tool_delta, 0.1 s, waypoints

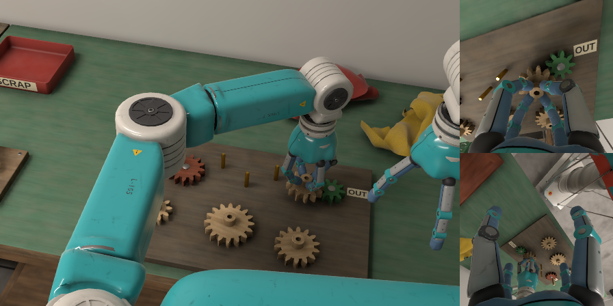R 293 599 520, 0 100 0, -100 0 7, 126, tips 0 -73 123, 72 0 123, 0 72 123, -72 0 123. L 168 774 715, 0 100 0, 95 0 31, 18, tips 0 16 121, 15 0 121, 0 -15 121, -15 0 121. Camera 843, 3 71 71, 100 -4 0

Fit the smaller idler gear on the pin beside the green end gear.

R500500500500500501500 L500500512499499501485t500495498i490500495m500509495r510500495
